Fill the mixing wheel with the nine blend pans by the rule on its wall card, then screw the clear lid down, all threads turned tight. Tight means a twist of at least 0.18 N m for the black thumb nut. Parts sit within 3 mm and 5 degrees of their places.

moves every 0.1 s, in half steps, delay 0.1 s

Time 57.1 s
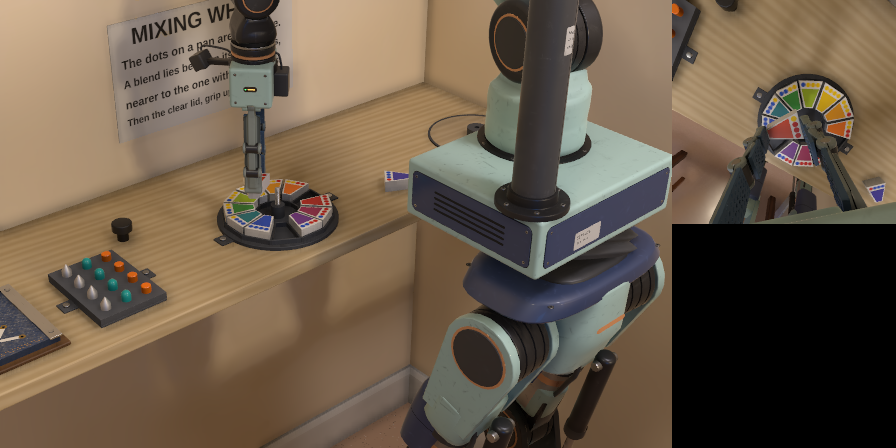C531 R473688612499600500513500599046e531552621

R570502569500586500500
R552514553500564498500
R531532531500538498500
R514540515500518500500
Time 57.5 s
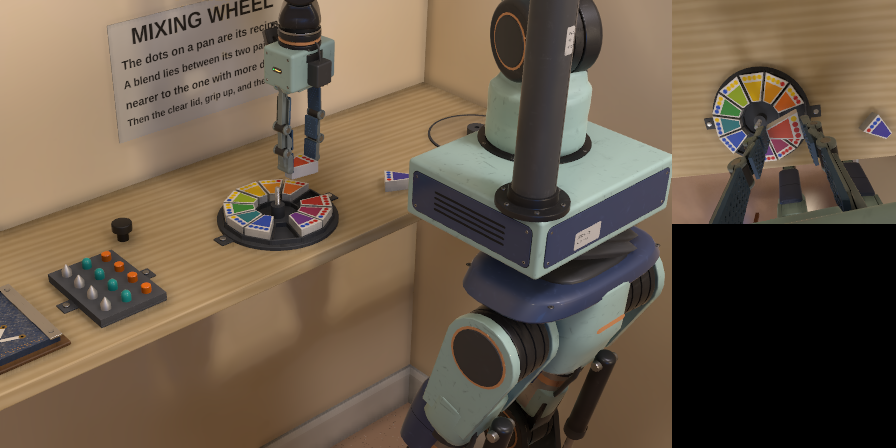C531 R488689627499600500570500571046e538547620

R504534504
R500522500
hold
hold
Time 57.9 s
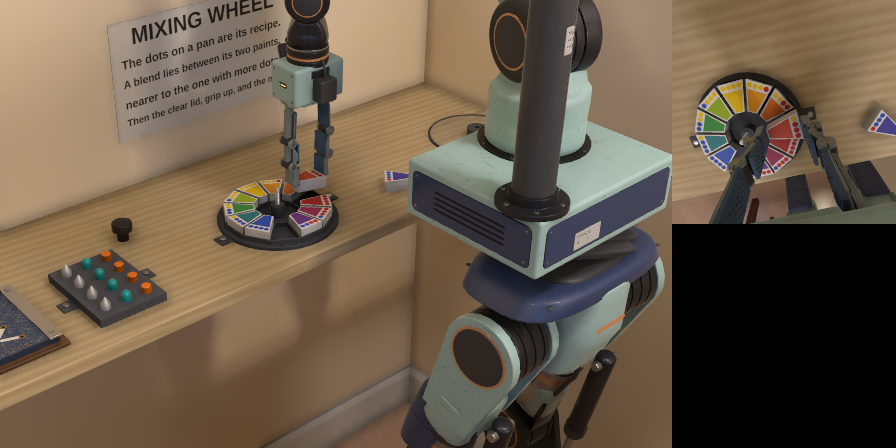C531 R490696629499600500576500566046e534551622

hold
R500500500
R500502500
R502504498
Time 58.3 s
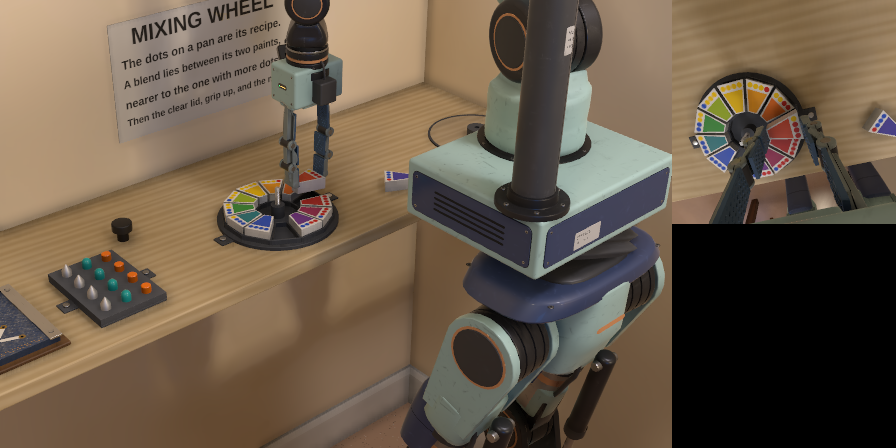C531 R490696629499600500575500566046e534551622

R502506496500502498500
R502510496
R502512498500502500500
R502514500
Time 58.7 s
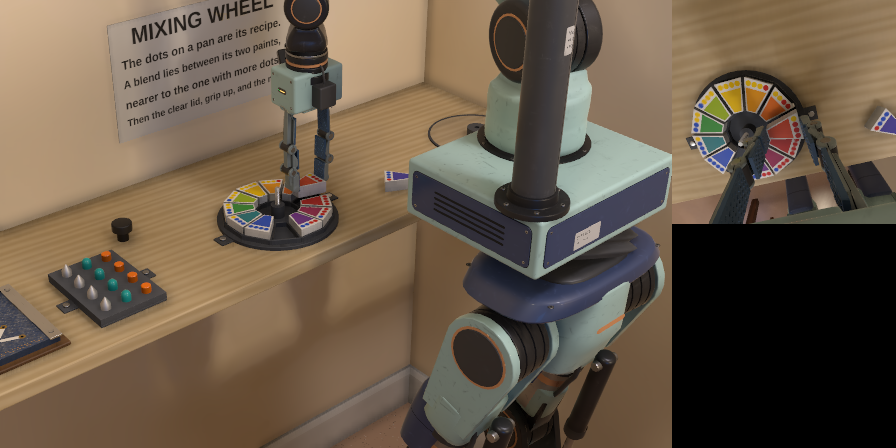C531 R490698628500600500576500565046e533551622

R502512498
R498510500
R500508500
R500508500
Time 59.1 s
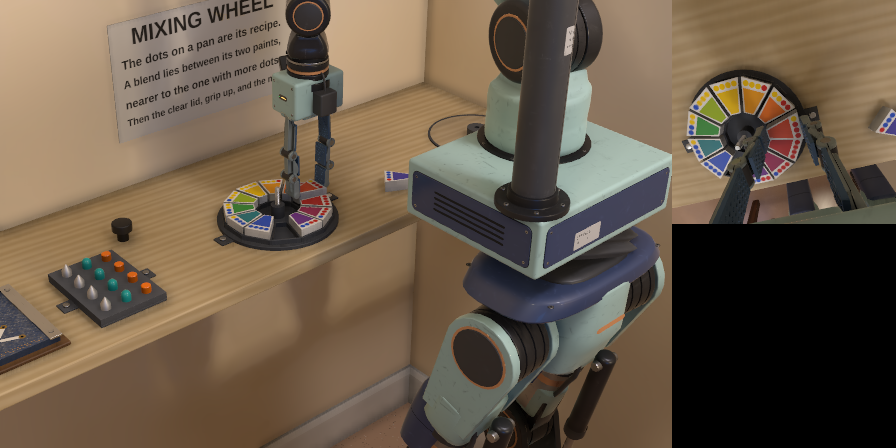C531 R490701628500600500576500565046e531553623

R500506500
hold
hold
R500500500500500500510
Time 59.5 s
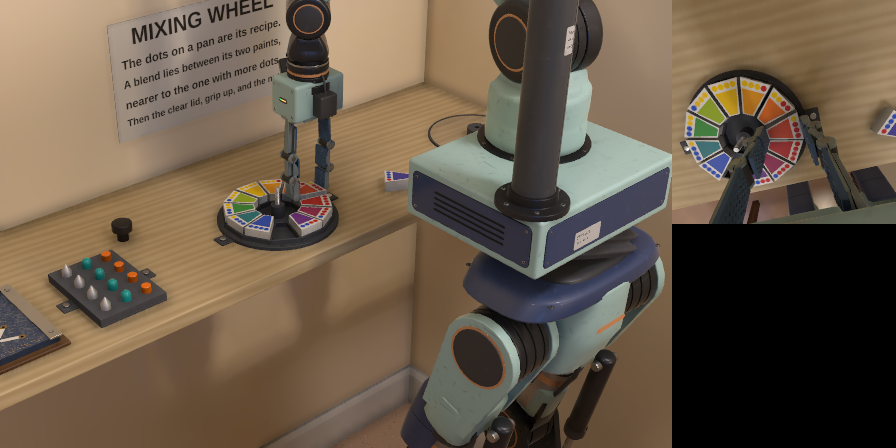C531 R490702628500600500576500565046e530553623

hold
hold
hold
R500498500
R500482500
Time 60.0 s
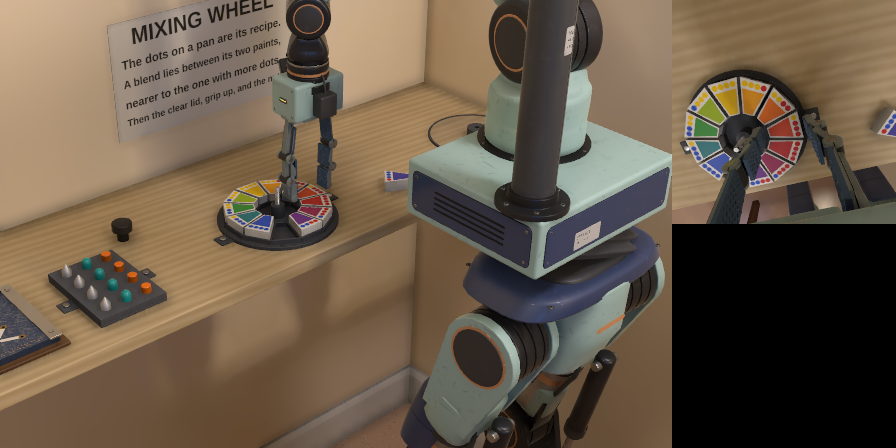C531 R490702628500600500576500565056e530553623

R502462500
R506452503500502500500
R515458506500508500500e541476488
R542474520500522500500e543478491
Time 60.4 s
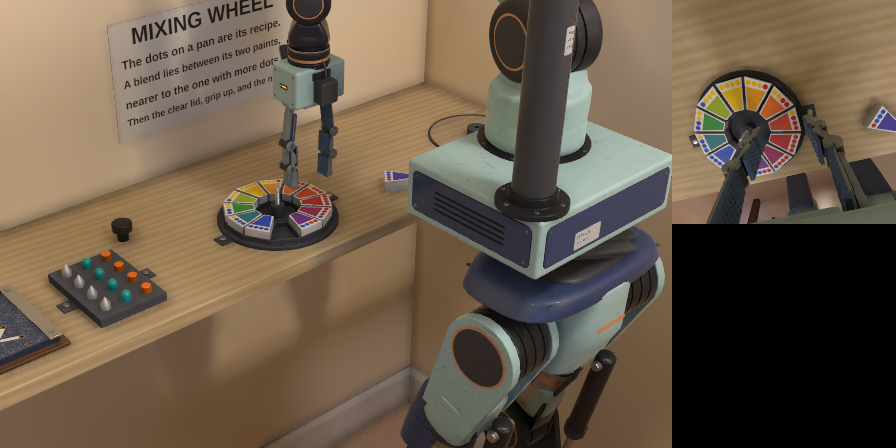C531 R491695628500600500577500564056e535549621

R574492532500538500500e544482495
R597500546500550500500
R612504552498560500500
R614514552498560500500
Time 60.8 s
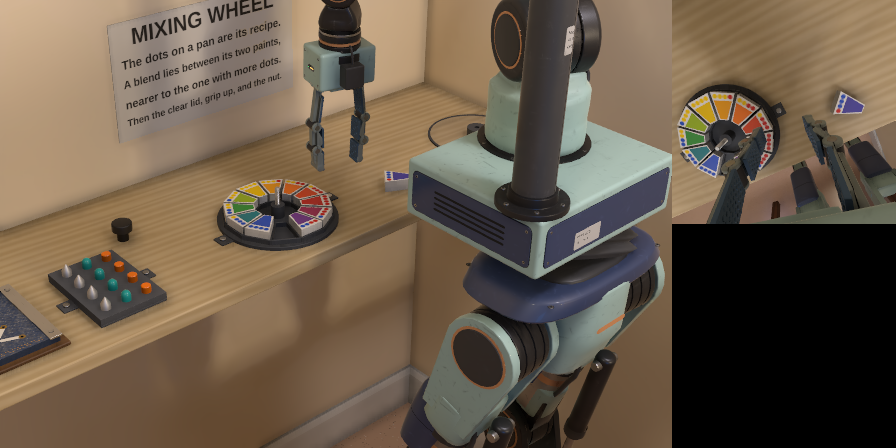C531 R505692635500600501591500542056e545545619

R601524545500552500500
R570528533500536498500
R540526518500520498500
R517516508502510498500
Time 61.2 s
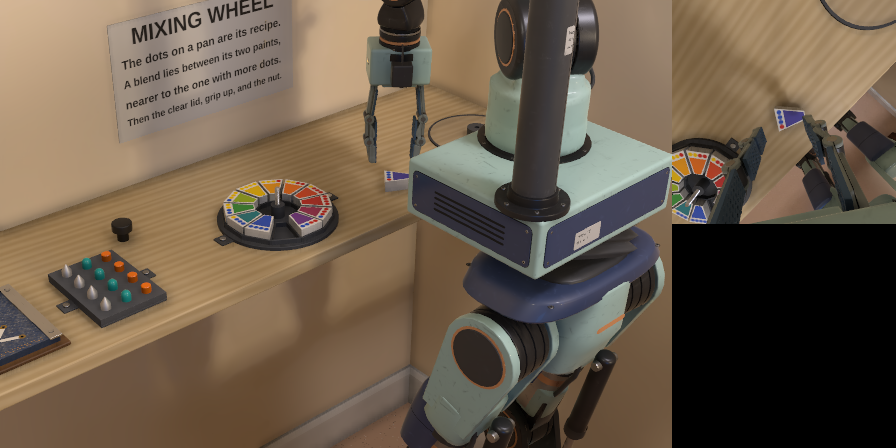C531 R526696644499600500600501505056e554545622

hold
hold
R500500500
R500502500
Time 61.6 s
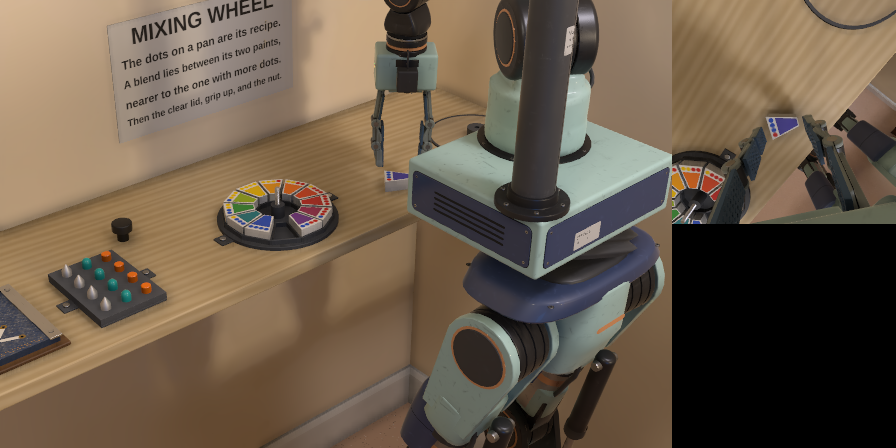C531 R528698645500600500600500501056e552546623

R500510498
R498520498
R498524498
R498524498
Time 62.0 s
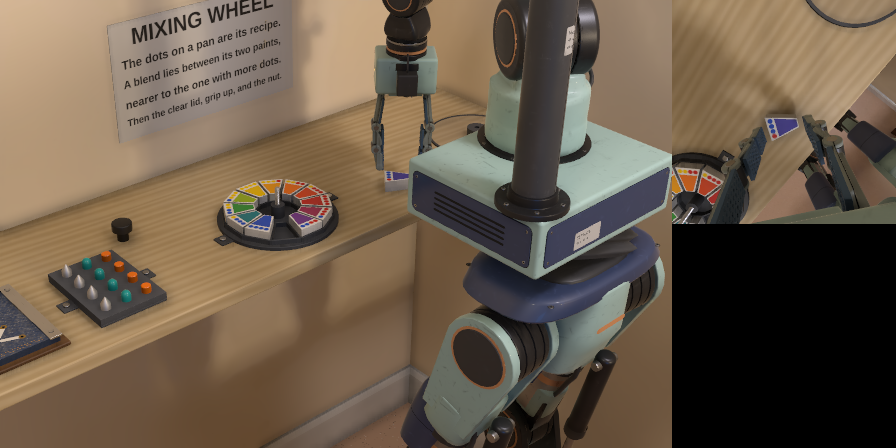C531 R528700645500600500600500501056e550547625

R500518498
R500512500
R500506500
R500504500500500500486
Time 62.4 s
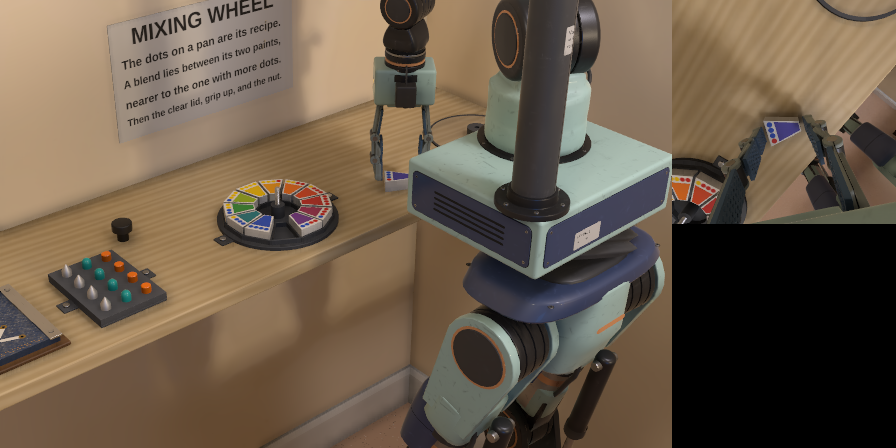C531 R527704644500600500600500501056e547550627

hold
hold
hold
R500496500
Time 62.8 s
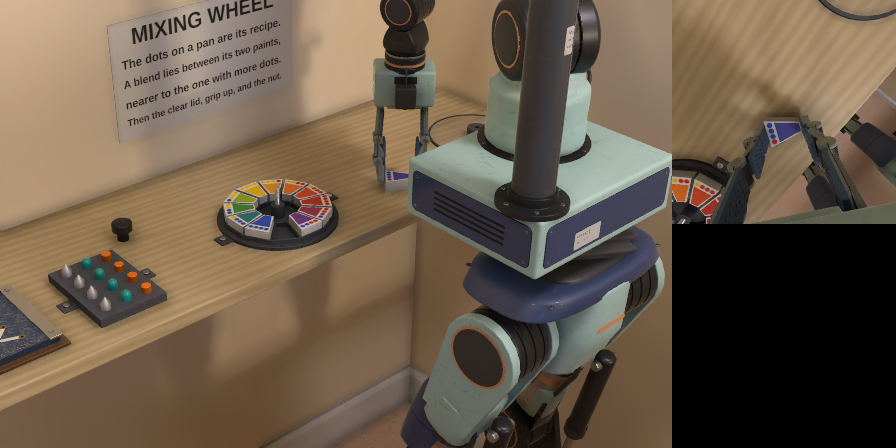C531 R527705644500600500600500501046e547550628

R500480500500500500494
R500460500
R500438500
R500426498500498500500
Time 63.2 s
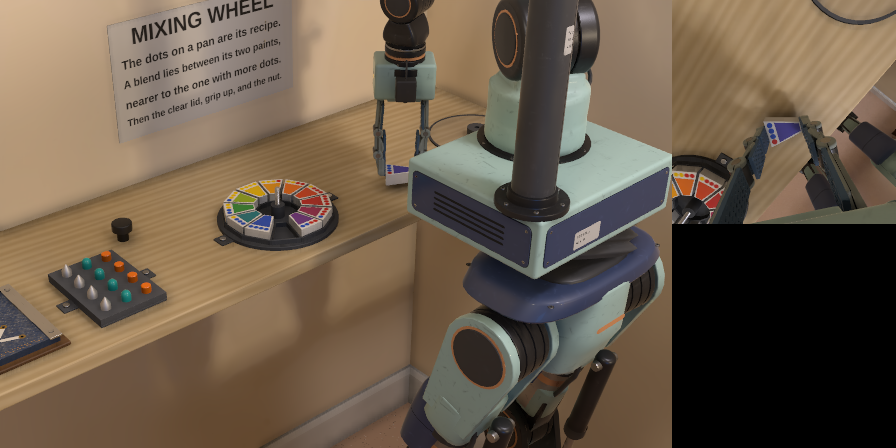C531 R527700645500600501600500501046e550547625

R489442487500486500500e538470460
R471470475498470500500e514486480
R447490455498444498500e489496489
R422498432500418498500e471502495
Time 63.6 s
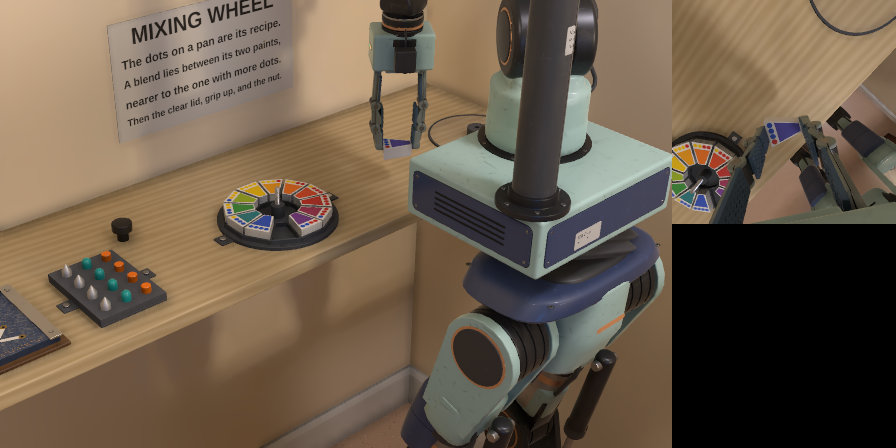C531 R525688642500600501599500512046e557540616

R411500419500404500500
R404500416500400500500
R404500414498396500500
R402502412498394500500
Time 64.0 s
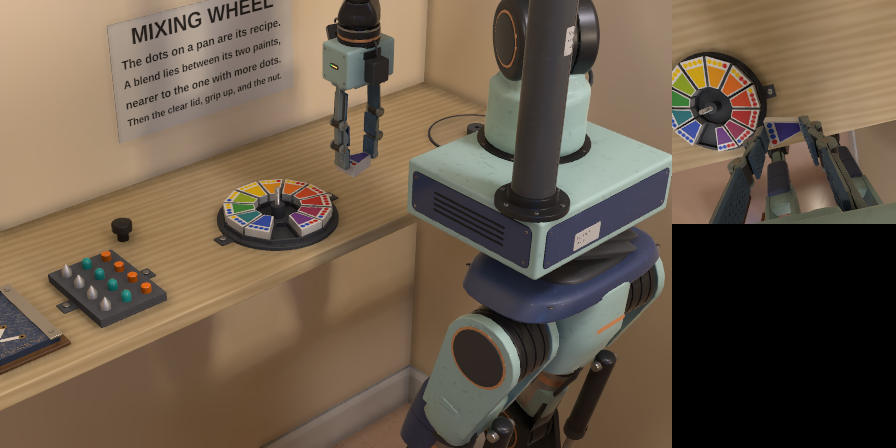C531 R506688626501600501569499572046e548541615

R406502415498400500500
R415506425500412502500e448532524
R440522446500436502500e450534523
R464536468498460502500
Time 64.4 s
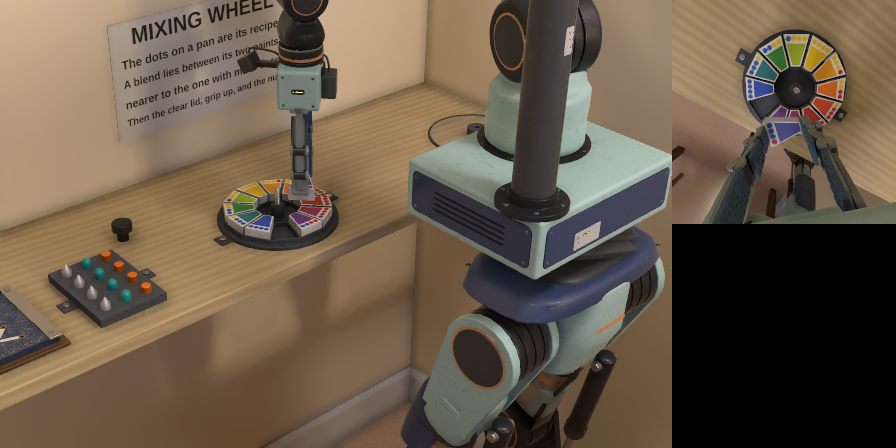C531 R486688608501600501500499600046e536547618

R482538486498482502500
R496530496
R502514500500500500500
hold
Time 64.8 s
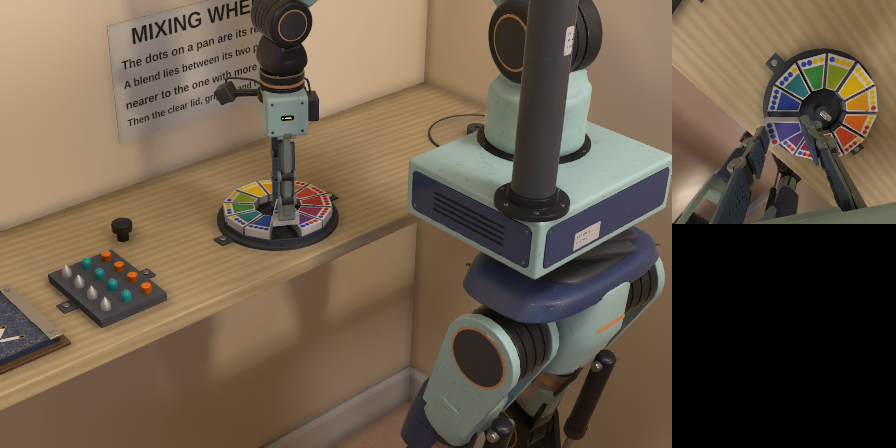C531 R481696603500600500481500598046e528553621

hold
hold
R498506502
R498514504
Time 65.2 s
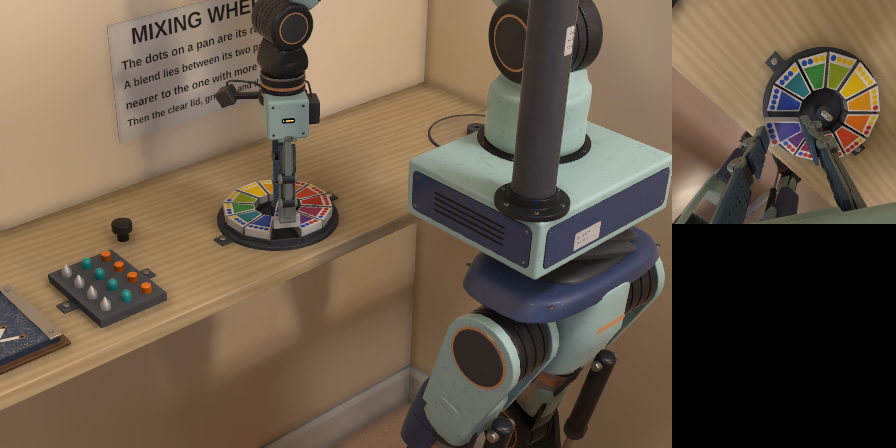C531 R482696603500600500481500598046e527554621

R498516502500502500500
R500514500
R500514500
R500512500
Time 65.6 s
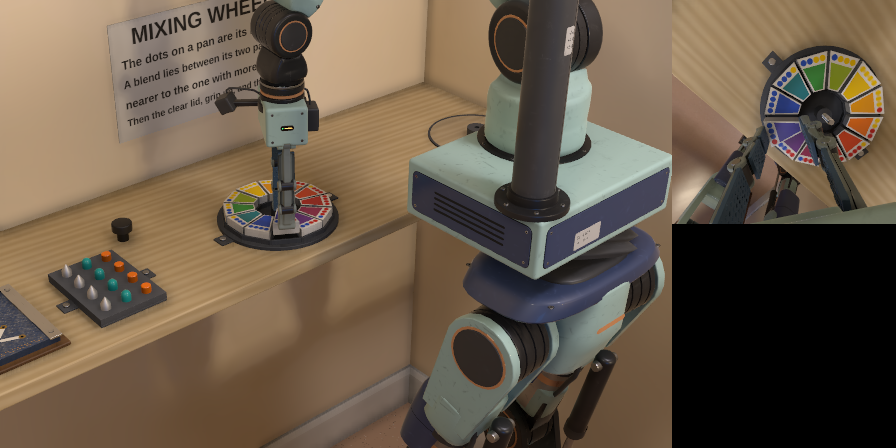C531 R481700604500600500482500598046e525555622

R500508500
R500506502
R500504502
hold
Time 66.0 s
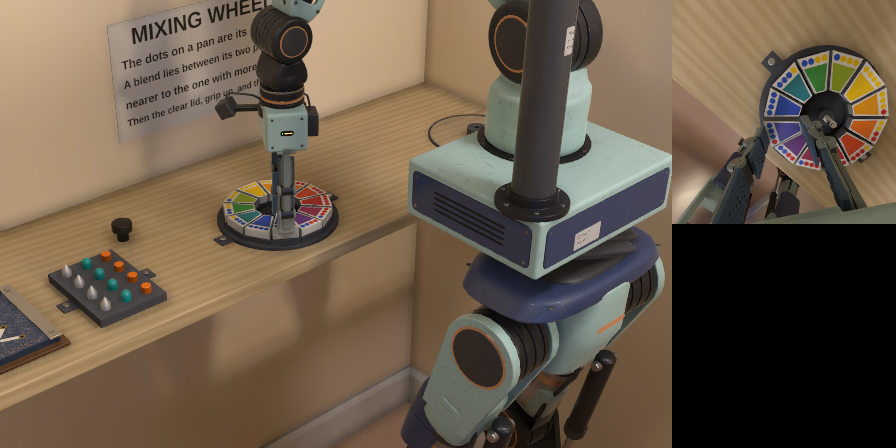C531 R481702604500600500482500598046e523557622

hold
R502502500500500500510
hold
hold
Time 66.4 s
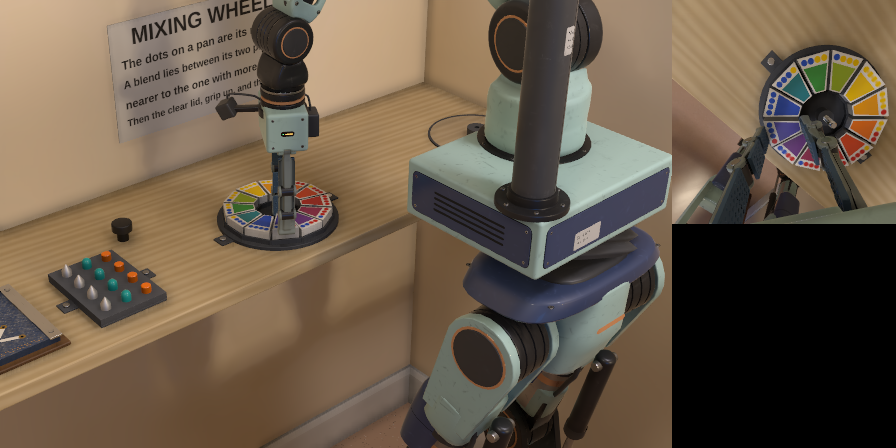C531 R482702604500600500482500598051e523557622

hold
R498496498
R500480500
R502462502
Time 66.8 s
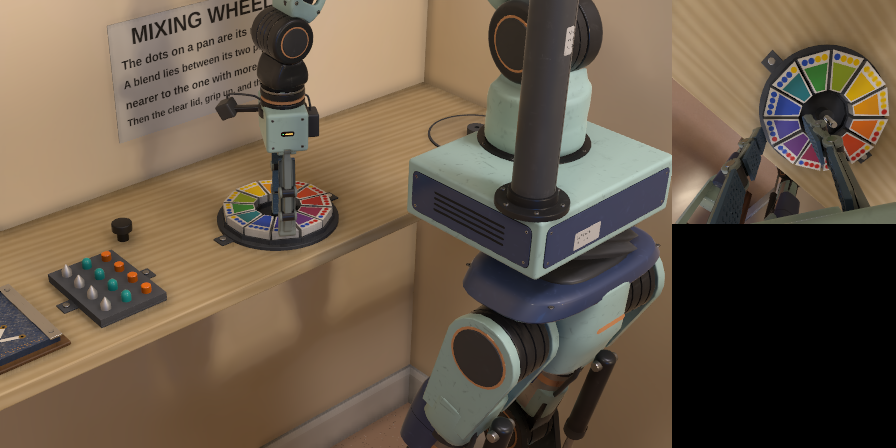C531 R481701604500600500482500598056e523557622

R513454513
R525456529500498500500
R550472555500496500500
R571492577500496500500e575488524
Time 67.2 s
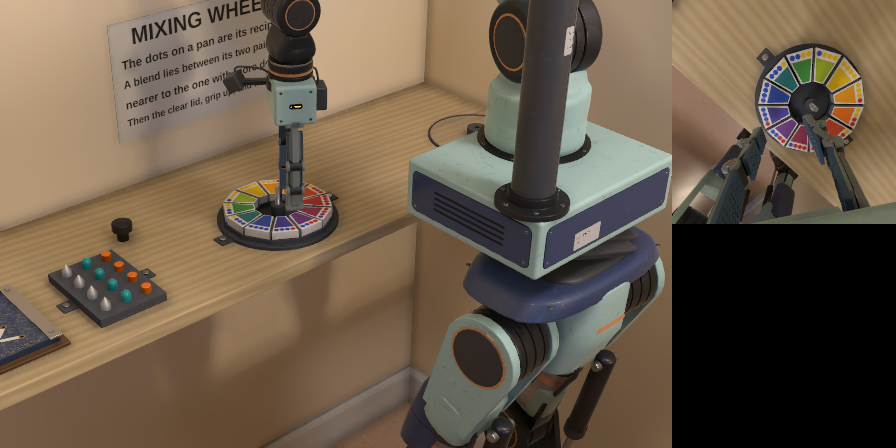C531 R485692608499600501481499598056e533551621

R582500590500496500500e582496529
R591502597500494498500
R595500600502494498500
R593500597502496498500
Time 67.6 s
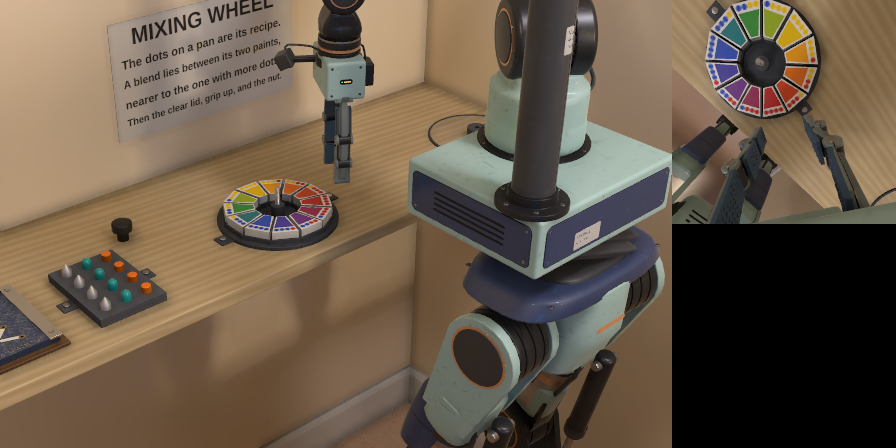C531 R504691628499600500477500597056e551549627

R593500599502496498500
R595500600502494500500e590514514
R595500600502494500500e590520512
R593500599502494498500e579522510
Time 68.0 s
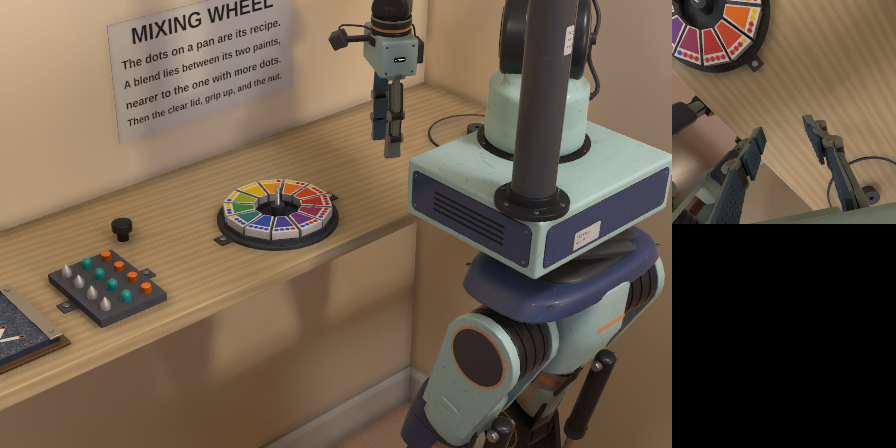C531 R524691650499600500473500596056e571550630

R591500597502494498500
R593500599502496498500
R595500598502496498500
R591502597502494500500
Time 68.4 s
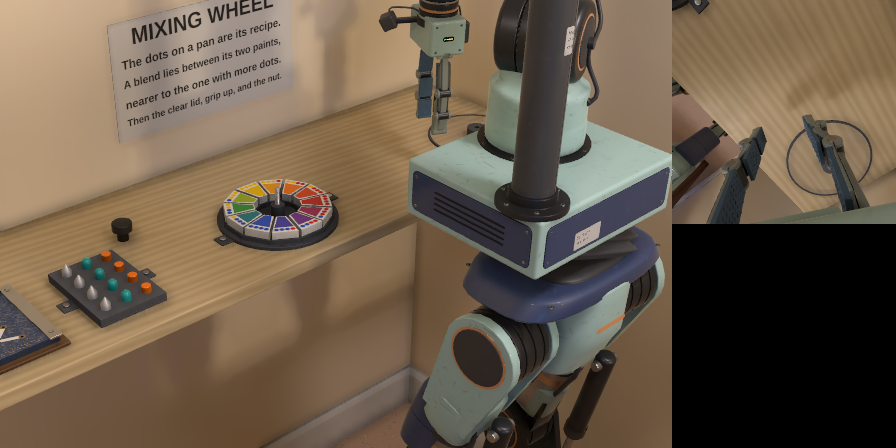C531 R544692671500600500470500595056e588556632

R588514593502494500500e558548518
R579528584502496498500e547556525
R557532560502498498500
R534526537502498498500
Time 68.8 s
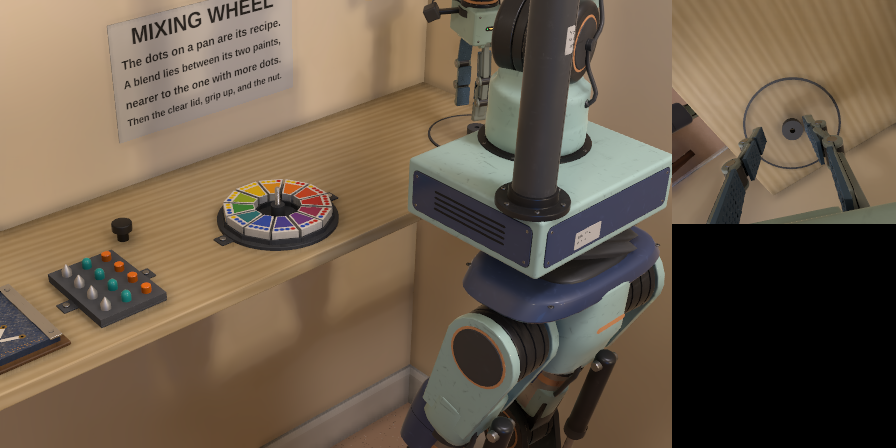C531 R561695688499600499466500594056e601567636

R516514518
hold
R498500500502500500500
hold
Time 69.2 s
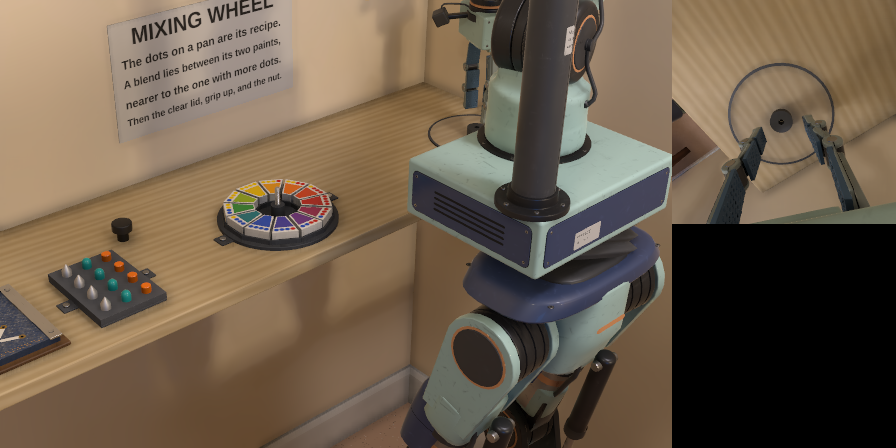C531 R565698693500600500465500594056e602571638

R500502500
R498512498
R497524494
R497528494
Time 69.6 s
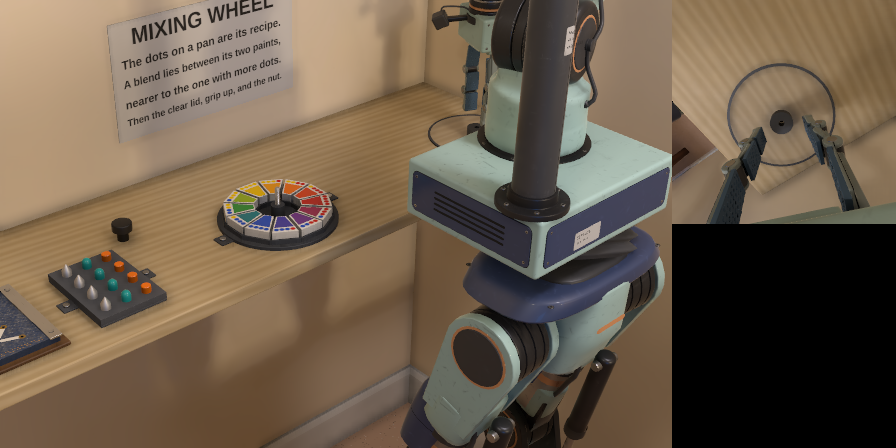C531 R565700693500600500465500594056e602571639

R498526496
R498522498
R500516500
R502508500
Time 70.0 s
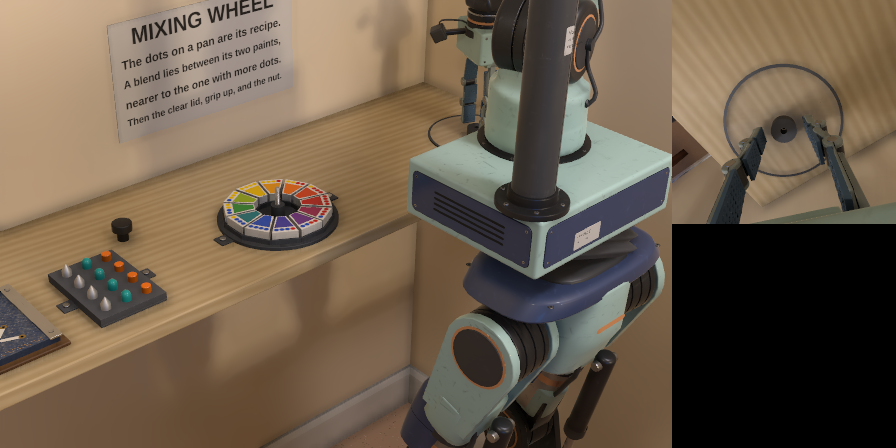C531 R565706692500600500465500594056e602574641

R500504500500500500471
R500502500
hold
hold
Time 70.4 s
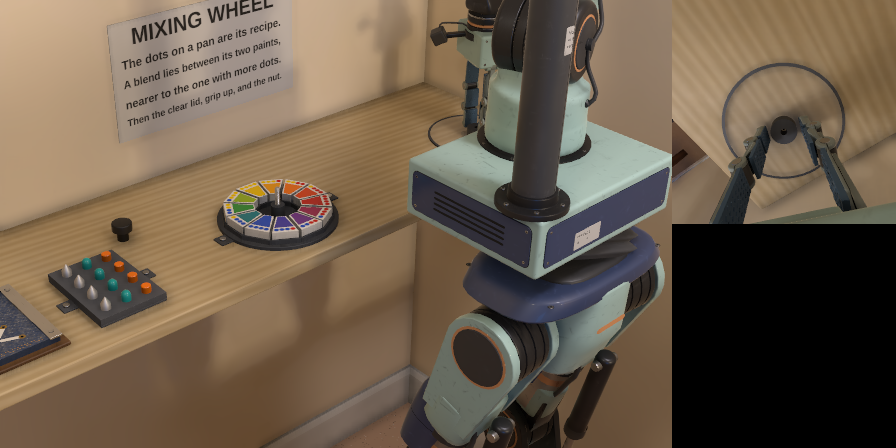C531 R565706692500600500465500594039e601575641

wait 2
R500496500
R500480500500500500490
R498460498
R495436494
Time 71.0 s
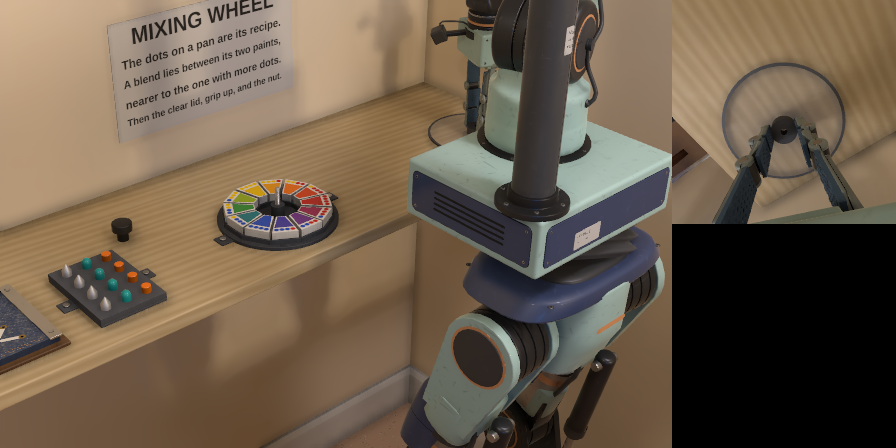C531 R565705693500600500465500594033e602574641

R489426489
R465442472e491460473
R438468448
R418488430
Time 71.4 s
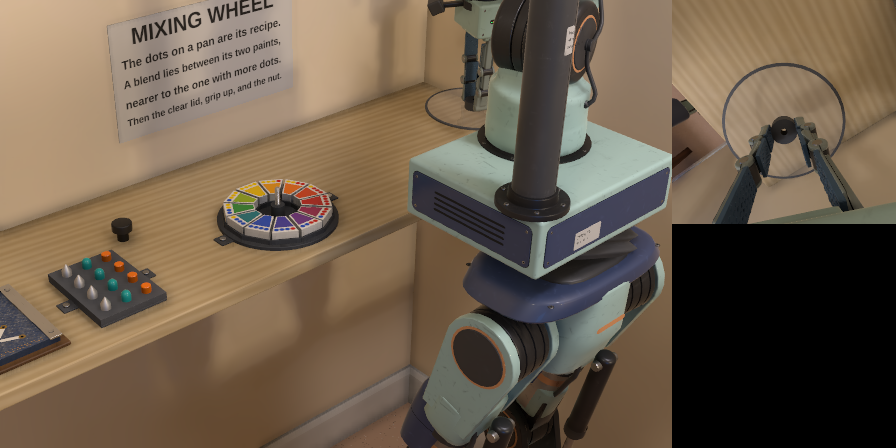C531 R561691689500600500465500594033e600565634

R403496420
R398500414
R396500413e438476501
R396500415e438482501
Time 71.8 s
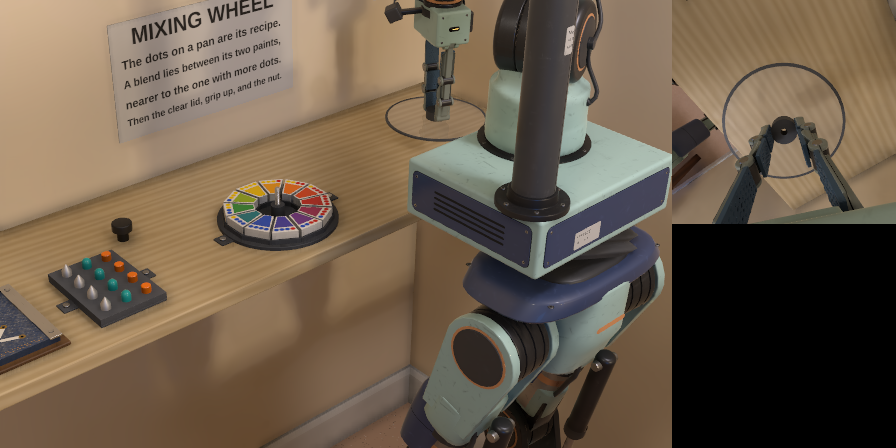C531 R541690672501600501465499594033e588556632

R398500414498500502500e432484499
R398500412e428488500
R398500412
R396500415
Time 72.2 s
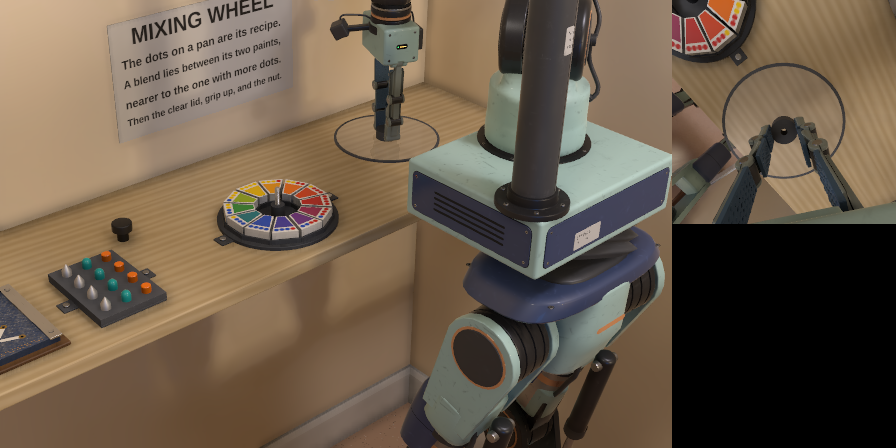C531 R519690653501600501466499594033e572552632

R396500413
R398498412
R402498416e423510496
R409500421
